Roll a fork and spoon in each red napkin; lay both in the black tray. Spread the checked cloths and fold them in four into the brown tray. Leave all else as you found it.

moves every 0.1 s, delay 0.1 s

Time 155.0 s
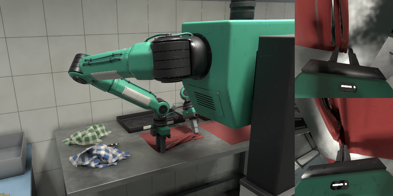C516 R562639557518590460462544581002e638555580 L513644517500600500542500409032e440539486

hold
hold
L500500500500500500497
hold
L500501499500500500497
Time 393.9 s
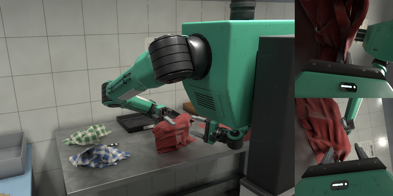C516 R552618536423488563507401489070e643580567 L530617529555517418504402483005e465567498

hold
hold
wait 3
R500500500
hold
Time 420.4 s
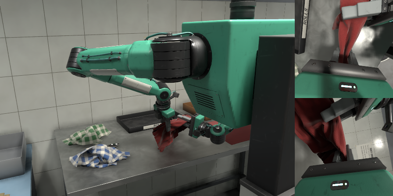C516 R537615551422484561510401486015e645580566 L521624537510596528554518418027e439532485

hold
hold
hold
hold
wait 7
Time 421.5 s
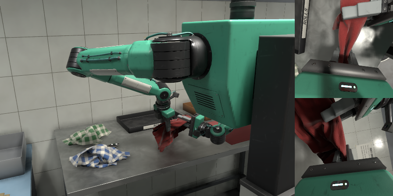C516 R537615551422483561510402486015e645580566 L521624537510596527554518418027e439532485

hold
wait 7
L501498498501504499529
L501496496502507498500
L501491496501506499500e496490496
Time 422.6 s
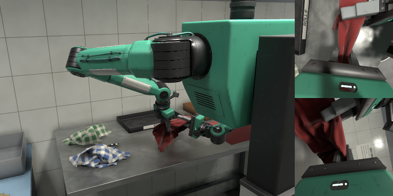C516 R537615551422483561510402486015e645580566 L521623537512595528551518416042e439532485

R500500499500500500505 L501486496e498486499
L502480496e497483498
Re500498501 L503476495e497483497
L503475495e497481497
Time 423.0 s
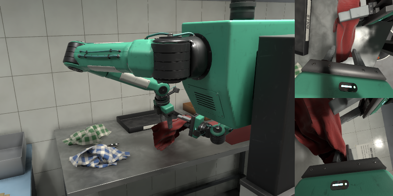C516 R537615551422484561510401486015e645580566 L521616535514595528548518414056e437527484

L502478494501500500500
L503484495505500503500
L503492494509500506500
L504499494515500509500
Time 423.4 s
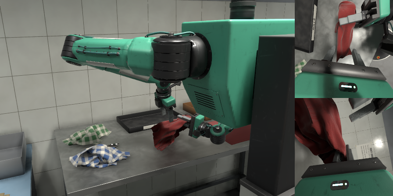C516 R537615551422484561510401486015e645580566 L522607533511594533548524415056e436521483

L504503493520500512500
L505504492522499513500e513523517
L505504492523499513500e518527520
L505505493523500513500e522531521
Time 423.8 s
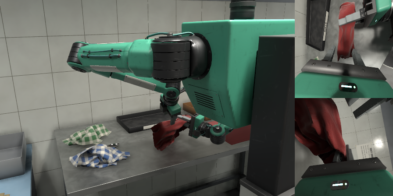C516 R537615551422484561510401486015e645580566 L524608530496581558541555427056e440528487

L504506493523500513500e523534520
L503506494523500513500e523540515
L503506495523501512500e518548503
L503508495523501512500e514553494
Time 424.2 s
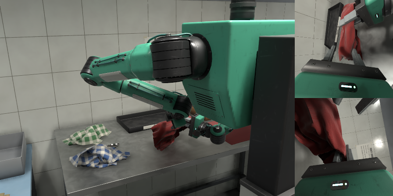C516 R537615551422484561510401486015e645580566 L526611528483555582528583451056e449543495

L503509494524501512500e513553489
L503509495524502513500e511547486
L503509496524502513500e510542484
L502510496523502513500e509538482
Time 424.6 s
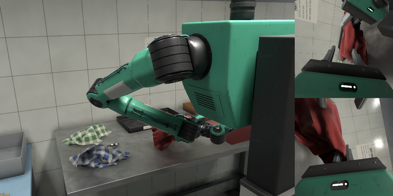C516 R537615551422484561510401486015e645580566 L527614526479519596510598482056e455564491

L502510497522502512500e507533481
L501508498518502510500e504525482
L501506498513501507500e502518484
L501504498507500504500e501511490
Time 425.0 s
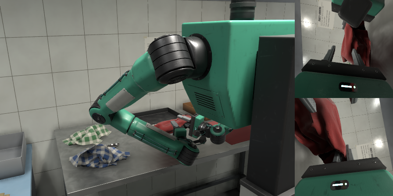C516 R537615551422484561510401486015e645580566 L527618525481487597494599512056e458579483

hold
hold
L500500500
hold
hold
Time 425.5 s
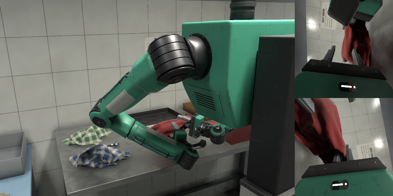C516 R537615551422484561510401486015e645580566 L528619524481483597491598515056e458582480

L500501499
L499501500
hold
hold
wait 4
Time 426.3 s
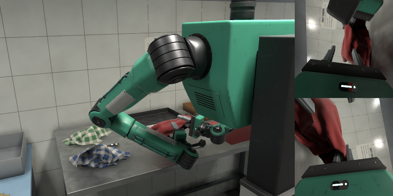C516 R537615551422484561510401486014e645580566 L527619525481483597491598515056e458582480

hold
hold
hold
hold
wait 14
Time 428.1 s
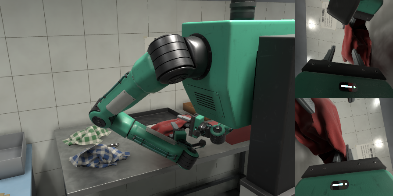C516 R537615551422484561510401486014e645580566 L527619525481483597492598515056e458582480

hold
hold
hold
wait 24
L498501501e496500496
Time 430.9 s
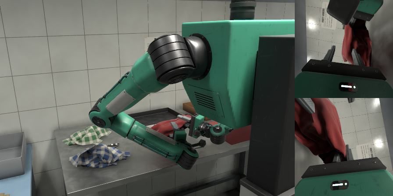C516 R537615551422484561510401486014e645580566 L527619525481483597492598515056e458582480

L494502504e492500491
L490503507e488501486
L488503509e487502482
L490501512e488502483
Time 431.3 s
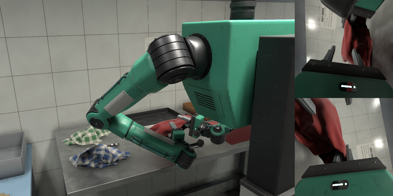C516 R537615551422484561510401486014e645580566 L525619527481483597491598515056e455582477

L494498515e492502485
L497498517e494504487
L497498516e496504488
L497498513e496504490
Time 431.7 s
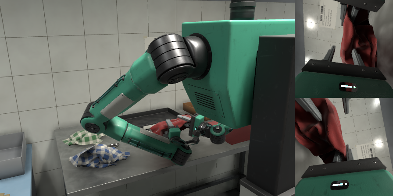C516 R537615551422484561510401486014e645580566 L522619533481483597492598515056e451583470

L498498509e498502493
L500499504501501500500e499501497
hold
L500501499
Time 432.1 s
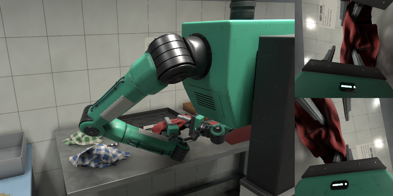C516 R537615551422484561510401486014e645580566 L521618538481483597492598516056e450585467

hold
L500501499
hold
L500501499500500500493
L500500501
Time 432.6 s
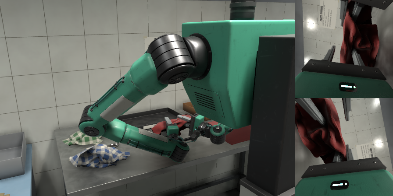C516 R537615551422484561510401486014e645580566 L521618538481483597492598516056e450585467

L500498504500500500493e499502495
L499497505e499504492
L499498505500500500493e499504493
L499497505e499501497
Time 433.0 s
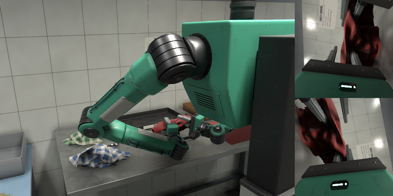C516 R537615551422484561510401486014e645580566 L520617540481483597492598516036e450585465

L499497506500500501493
hold
L500500501500500500497
hold
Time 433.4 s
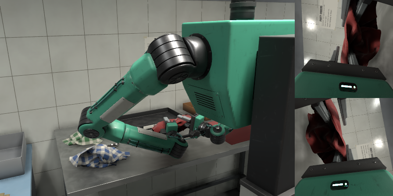C516 R537615551422484561510401486014e645580566 L520616542481483597491598515026e450585465

L501500499
hold
hold
hold
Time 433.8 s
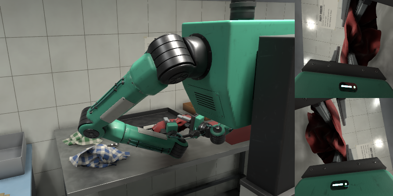C516 R537615551422484561510401486014e645580566 L520616542481483597491598515026e450585465

hold
L500500499500500500495
hold
L500500499500500500495
